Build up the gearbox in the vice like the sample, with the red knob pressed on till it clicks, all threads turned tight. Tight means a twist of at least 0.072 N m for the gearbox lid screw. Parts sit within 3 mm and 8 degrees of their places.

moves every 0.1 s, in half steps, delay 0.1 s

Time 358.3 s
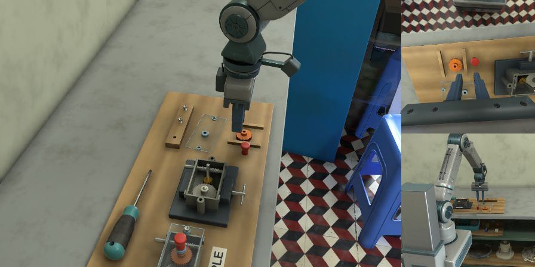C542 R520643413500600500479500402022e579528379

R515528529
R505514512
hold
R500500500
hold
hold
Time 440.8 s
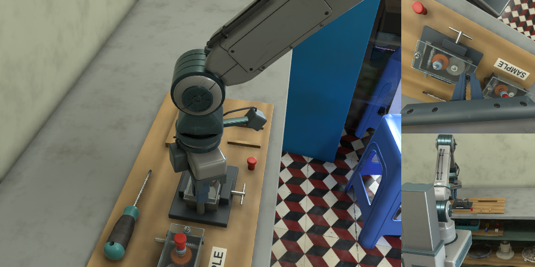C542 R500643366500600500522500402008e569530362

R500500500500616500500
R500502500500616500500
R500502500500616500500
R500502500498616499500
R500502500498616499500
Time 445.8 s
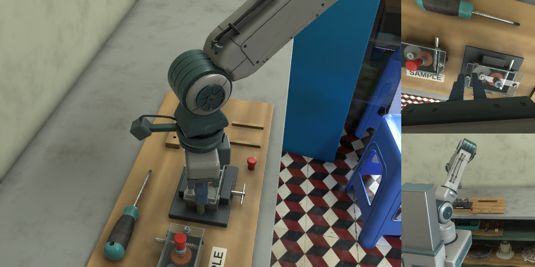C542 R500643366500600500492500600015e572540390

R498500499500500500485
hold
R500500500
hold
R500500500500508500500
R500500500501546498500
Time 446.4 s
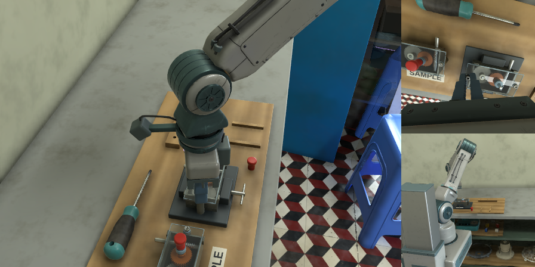C542 R500643366500600500492500600008e572540389

R500500500501590498500
R500500500500614500500
R500500500500618500500
R500500500501618498500
R500500500501620498500
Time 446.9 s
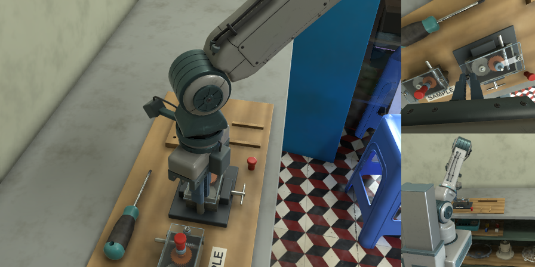C542 R500643366500600500559500581008e571536382

R500500500500620500500
R500500500500620500500
R500500500498618499500
R500500500500618497500
R500500500500620497500
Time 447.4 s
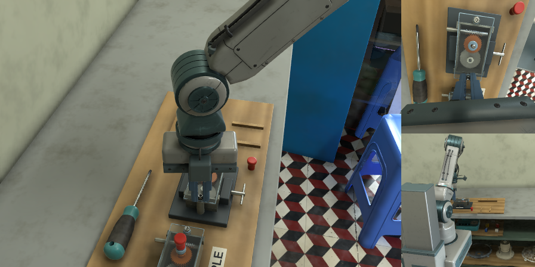C542 R500643366500600500600500490008e571532372

R500500500501620498500
R500500500500620500500
R500502500500618500500
R500502500501618498500
R500502500500620497500
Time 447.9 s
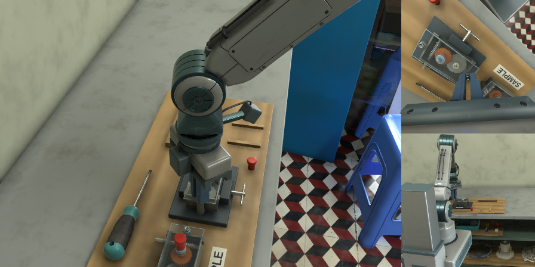C542 R500643366500600500542500409008e569531363

R500502500498620499500
R501502498500620500500
R501502498500618500500
R501502498500618500500
R501502498498618499500
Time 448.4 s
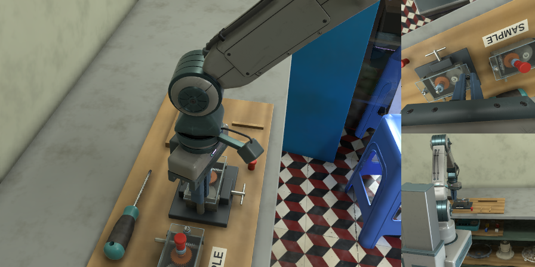C542 R500643366500600500443500418008e568530353

R500502500500620497500
R500502500500620497500
R500502500500620500500
R498502499500618500500
R498502499500618500500
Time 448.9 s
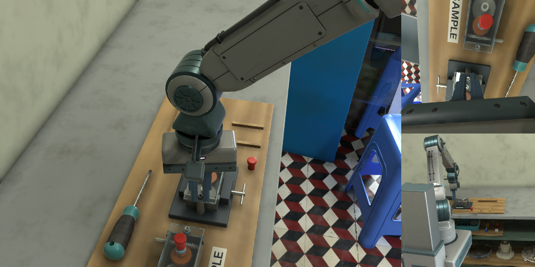C542 R500643366500600500400500508008e567532344

R498502499500620500500
R498502499500612500510
R498502499500572500507
R500502500500530500500
hold
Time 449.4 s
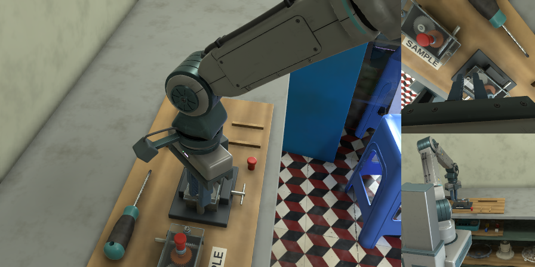C542 R500643366500600500446500584015e565534335

R502500501500492500500
R500498500500452500500
R500498500500410500500
R499498502500386500500
R499498502502380501500
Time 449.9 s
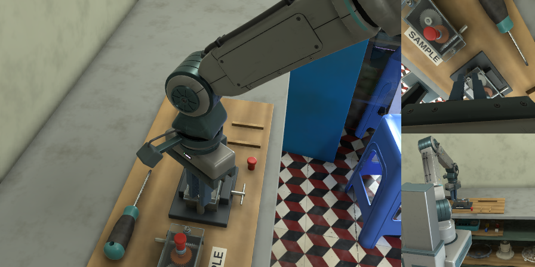C542 R500643366500600500425500566015e566533338

R500498500502380501500
R503498500500380500500
R502498501500380500500
R499498502499380502500
R500500500500380500500
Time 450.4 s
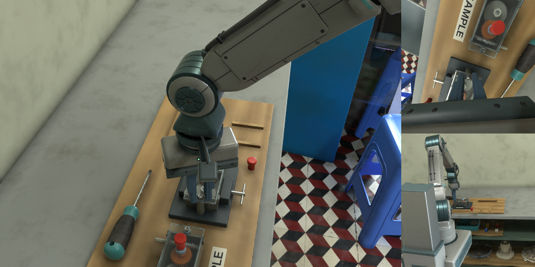C542 R500643366500600500405500468015e567531348

R500500500500380500500
R500500500500380500500
R500500500500382500500
R500500500500380500500
R500500500500380500500
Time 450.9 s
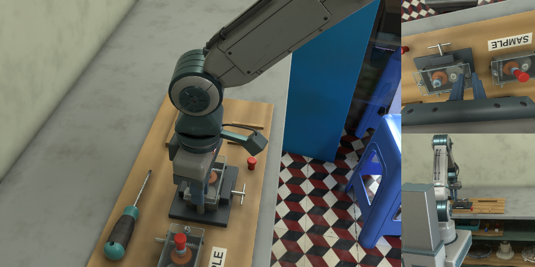C542 R500643366500600500479500402015e569530357

R502500501500380500500
R502500501500380500500
R501500498500380500500
R500500500499380502500
R500500500499380502500
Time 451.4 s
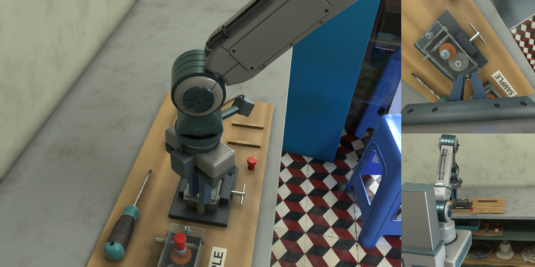C542 R500643366500600500575500433015e570531366

R502500501500380500500
R500500500500380500500
R500500500500382500500
R500498500499382502500
R500498500499380502500
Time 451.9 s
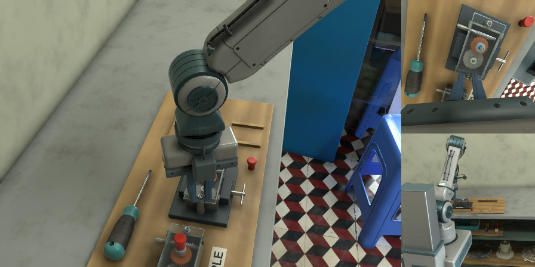C542 R500643366500600500595500531015e571534376

R500500500499380502500
R500502500500380500500
R502502501502380501500
R500502500500388503500
R500500500499426502500
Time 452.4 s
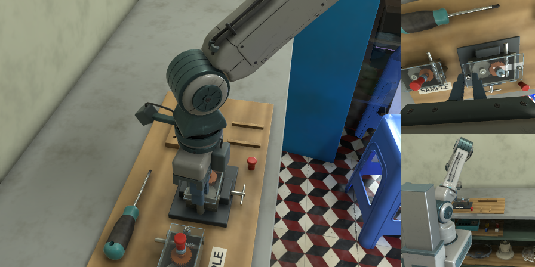C542 R500643366500600500521500598015e572538386

hold
R500500500
hold
hold
R500500500500500500485
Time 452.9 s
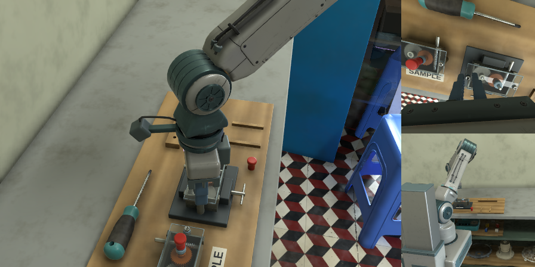C542 R500643366500600500489500599015e572540390

hold
hold
hold
R500500500500526500500
R500500500501570498500
R500500500501604498500
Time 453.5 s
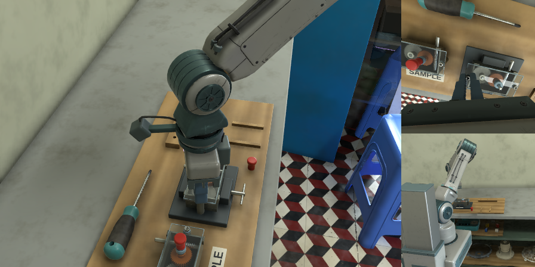C542 R500643366500600500494500600008e572540389

R500500500501618498500
R500500500500620500500
R500500500500620500500
R500500500500620500500
R500500500501620498500
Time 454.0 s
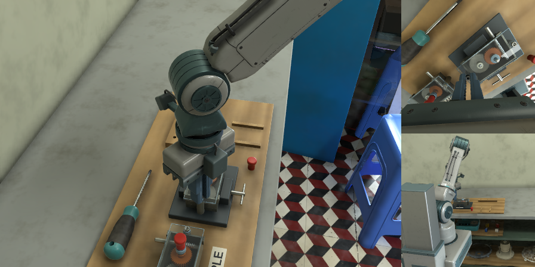C542 R500643366500600500579500561008e571535380

R500500500501618498500
R500500500500618497500
R500500500500620500500
R500500500500620500500
R500500500500620500500
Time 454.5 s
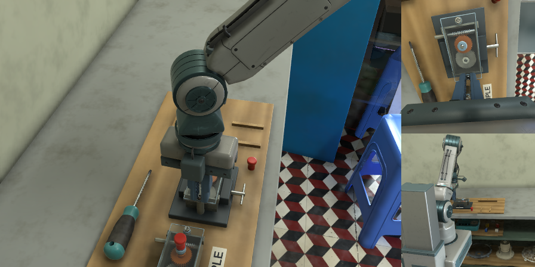C542 R500643366500600500593500462008e570532370

R500502500498620499500
R498502499500620497500
R498502499500620497500
R498502499501620498500
R498502499500620500500
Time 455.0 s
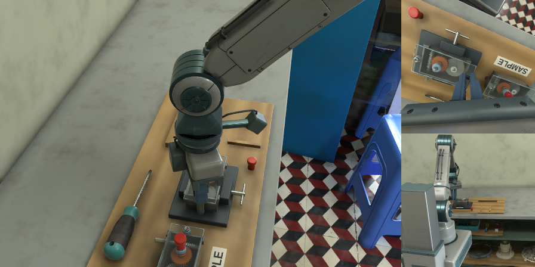C542 R500643366501600500514500401008e569531360

R498502499500620500500
R498502499500618500500
R498502499500618500500
R498502499500620500500
R498502499500620500500
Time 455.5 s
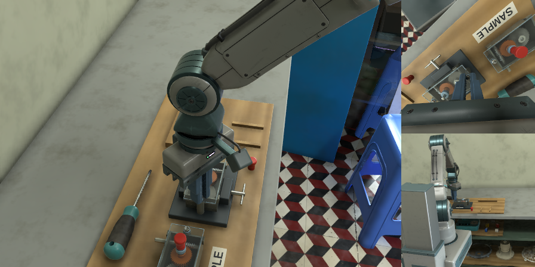C542 R500643366500600500422500438008e568531351

R498502499500620500500
R498502499500620500500
R498502499500620500500
R498502499500620500500
R498502499500620500500
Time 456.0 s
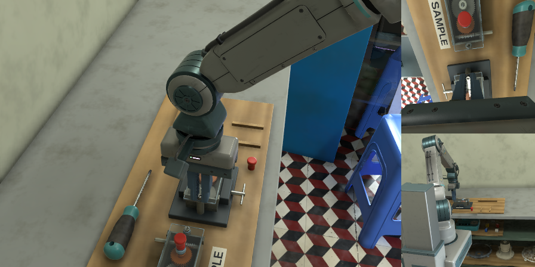C542 R500643366500600500407500537008e566532341

R498502499500594500510
R498502499500550500507
hold
hold
R500500500500474500500
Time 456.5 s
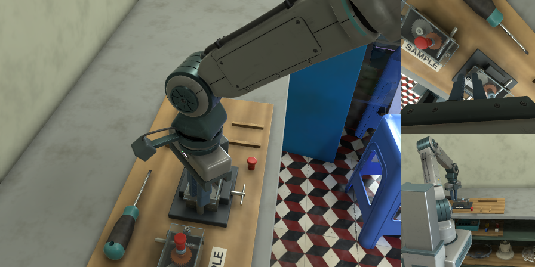C542 R500643366500600500448500585015e565534335

R501498498500430500500
R500498500500394500500
R502498501500382500500
R500498500500380500500
R500498500500380500500
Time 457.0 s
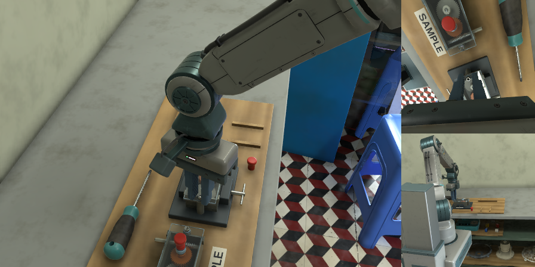C542 R500643366500600500408500540015e566532341

R500498500500380500500
R500500500499380502500
R500500500499380502500
R502500501500380500500
R500500500500380500500
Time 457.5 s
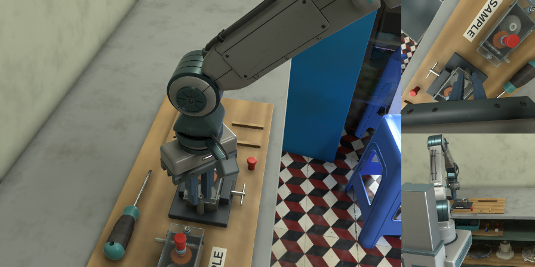C542 R500643366500600500420500440015e568531351

R500500500500380500500
R502500501500380500500
R502500501500380500500
R500500500500380500500
R500498500499380502500
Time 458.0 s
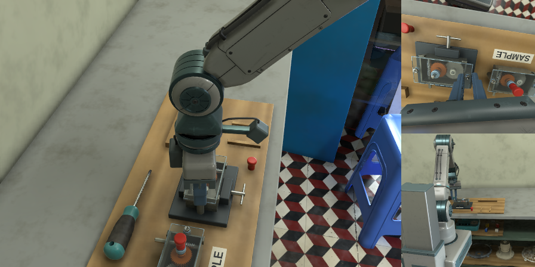C542 R500643366500600500512500401015e569530360

R500498500499380502500
R500500500500382500500
R500500500502380501500
R500500500499380502500
R502500501499380502500
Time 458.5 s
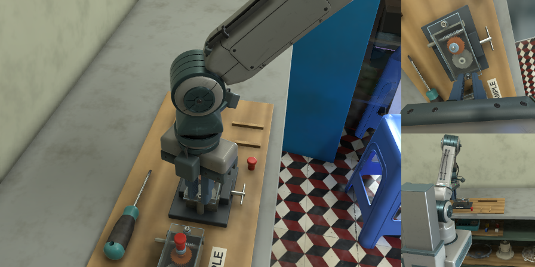C542 R500643366500600500592500460015e570532369

R500500500500380500500
R500500500502380501500
R500498500500380500500
R502500501500382500500
R500500500499380502500
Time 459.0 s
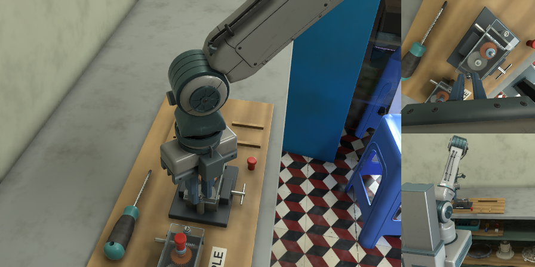C542 R500643366500600500580500559015e571535379

R500502500499380502500
R502502501500380500500
R500502500500406500500
R500500500500450500500
R500500500
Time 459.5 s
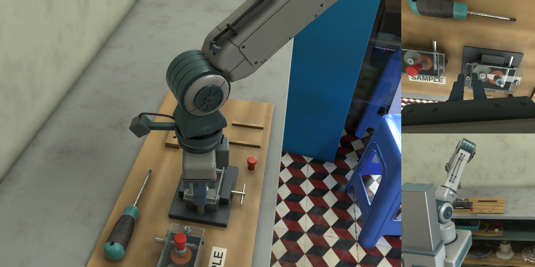C542 R500643366500600500494500600015e572540389

hold
hold
R500500500500500500485
hold
hold
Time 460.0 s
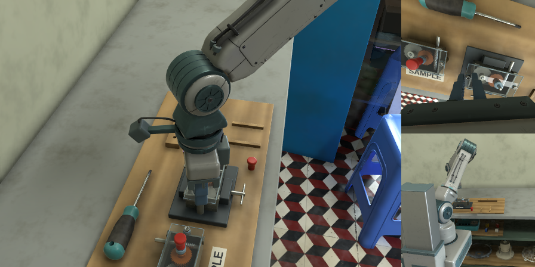C542 R500643366500600500488500599008e572540390

hold
R500500500500526500500
R500500500500570500500
R500500500500604500500
R500500500500618500500
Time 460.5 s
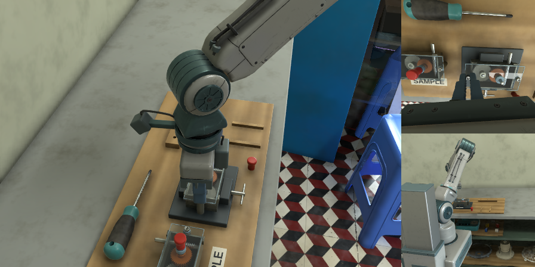C542 R500643366500600500518500598007e572539388

R500500500500620500500
R500500500500620500500
R500500500501620498500
R498500499500620497500
R498500499498620499500
